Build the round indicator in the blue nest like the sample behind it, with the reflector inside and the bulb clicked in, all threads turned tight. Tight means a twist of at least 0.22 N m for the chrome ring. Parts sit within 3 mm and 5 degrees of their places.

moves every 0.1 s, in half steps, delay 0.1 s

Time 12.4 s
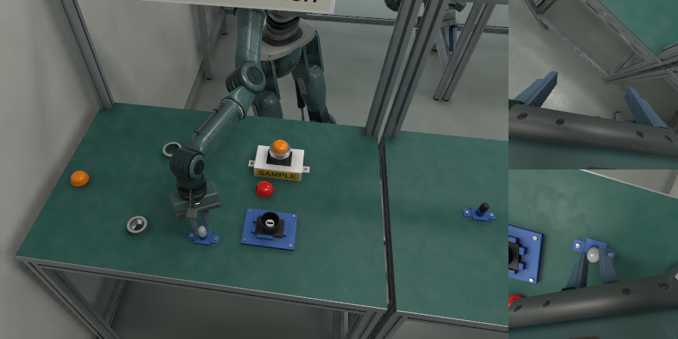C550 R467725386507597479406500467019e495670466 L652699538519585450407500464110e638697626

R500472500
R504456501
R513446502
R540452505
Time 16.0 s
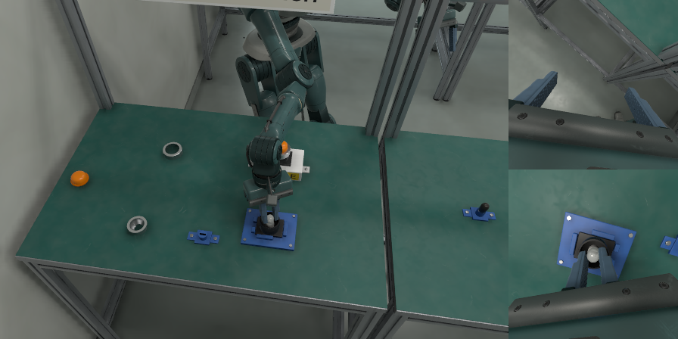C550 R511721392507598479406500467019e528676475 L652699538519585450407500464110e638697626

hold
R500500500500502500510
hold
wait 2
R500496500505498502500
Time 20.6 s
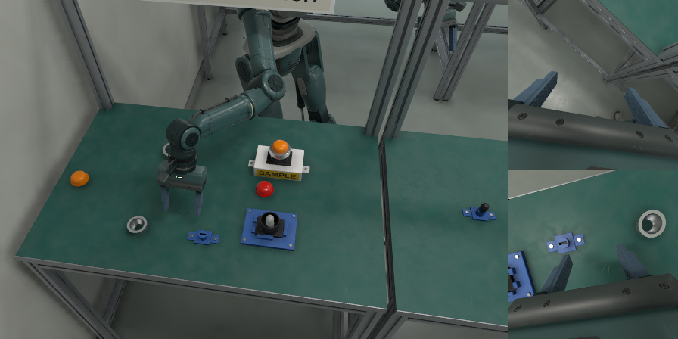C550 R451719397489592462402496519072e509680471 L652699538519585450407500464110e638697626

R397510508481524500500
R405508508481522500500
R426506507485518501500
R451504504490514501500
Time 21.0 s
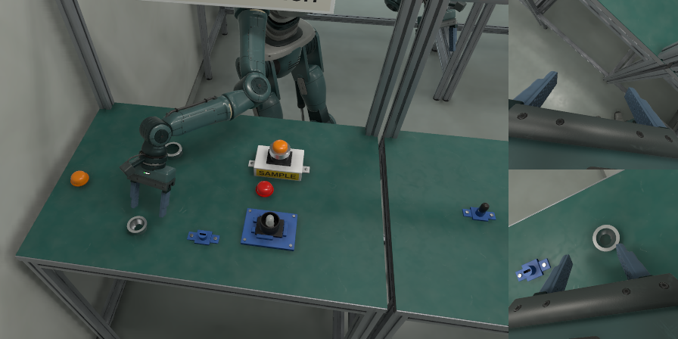C550 R430721398481586452407500536072e499682471 L651699538519585450407500464110e638697626

R475502502
hold
hold
hold
hold
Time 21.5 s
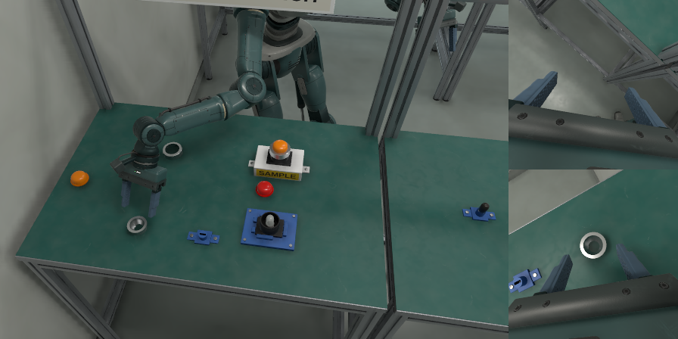C550 R425721399478584450408500540072e496682471 L652699538519585450407500464110e638698626

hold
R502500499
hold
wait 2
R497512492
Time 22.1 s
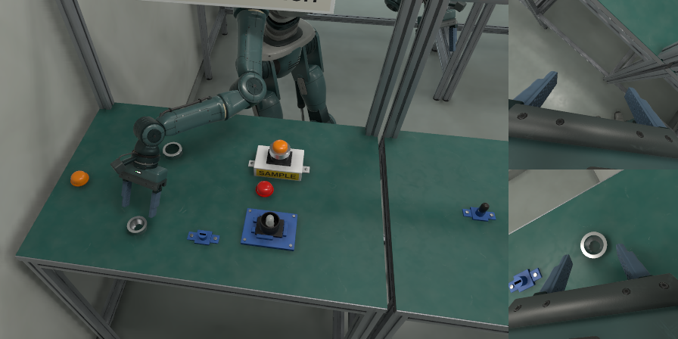C550 R425721399478584450408500540072e496682471 L652699538519585450407500464110e638697626

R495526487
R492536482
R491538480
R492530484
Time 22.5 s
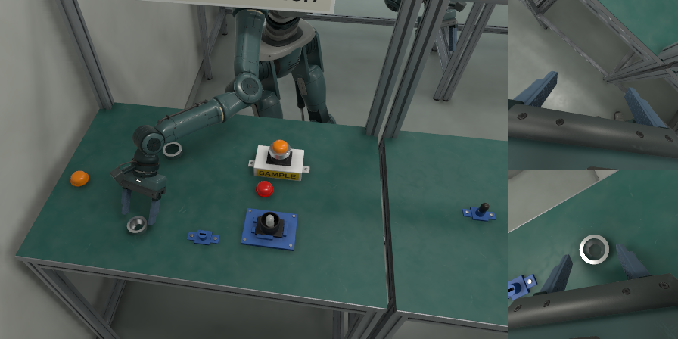C550 R424727395479584450408500540072e493682472 L652699538519585450407500464110e638698626

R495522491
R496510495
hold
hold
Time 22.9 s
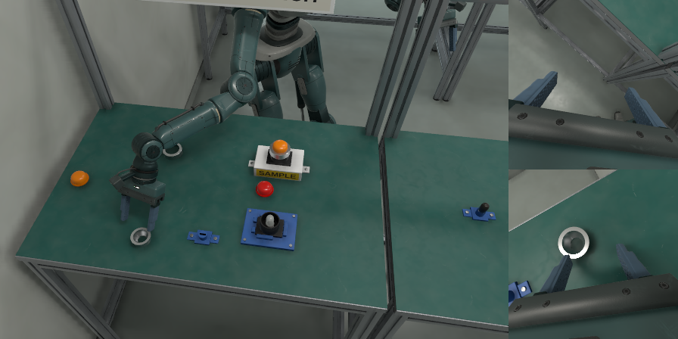C550 R423730394479584450408501540072e490682472 L652699538519585450407500464110e638697626

R501490497
R502476495
R512474485
R521484474
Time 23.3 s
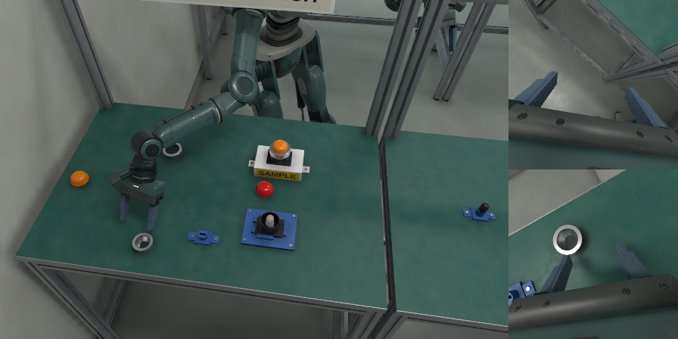C550 R424726392479584450408500540072e490680471 L651699538519585450407500464110e638698626

R520504467
R514518468
R504522475
R499522484
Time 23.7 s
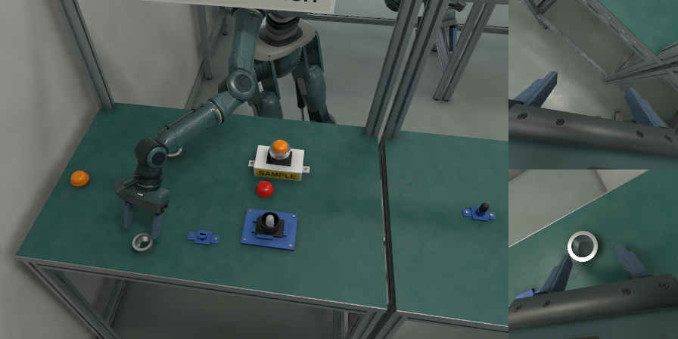C550 R427728386479584451408500540072e489678470 L652699538519585450407500464110e638698626

R497514492
R499510496
hold
hold
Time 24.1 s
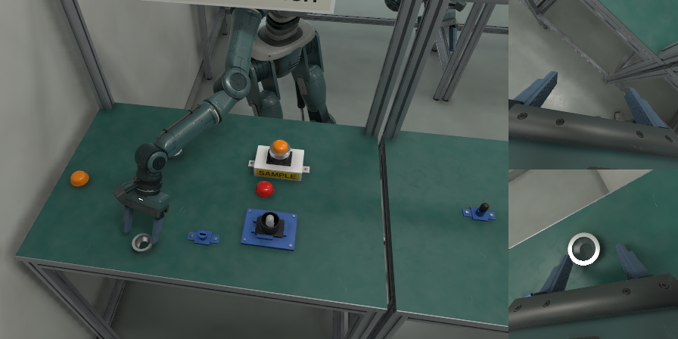C550 R427730384479584450408501540072e485677470 L652699538519585450407500464110e638697626

R497496499
R497484499
R500470500
R503464501
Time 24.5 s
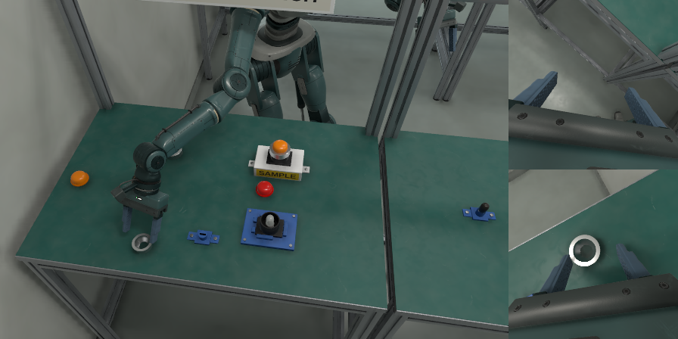C550 R427728384479584450408501540072e486677470 L651699538519585450407500464110e638698626

R510470503498500501500
R517480505494498502500
R521490505493496505500
R519496506493496505500
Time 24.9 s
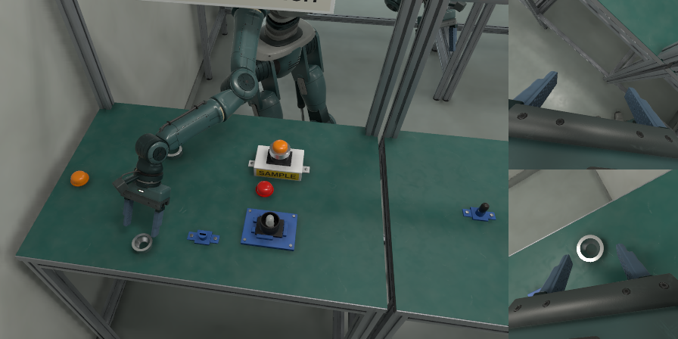C550 R429722385478583448408501539072e491677469 L651699538519585450407500464110e638698626

hold
hold
hold
R500500500
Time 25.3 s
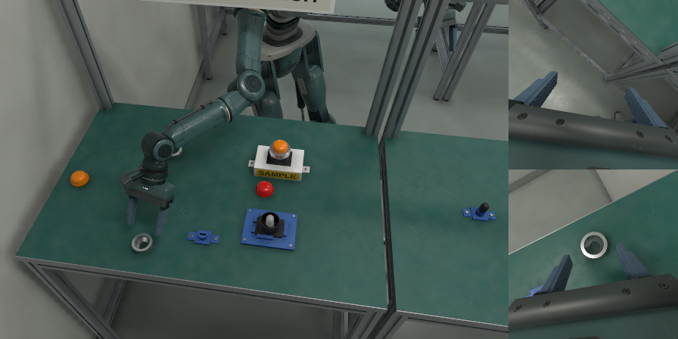C550 R431722386478581446407500538072e495679470 L651699538519585450407500464110e638697626

R500502500
R497512492
R493524486
R492532482
R491534480
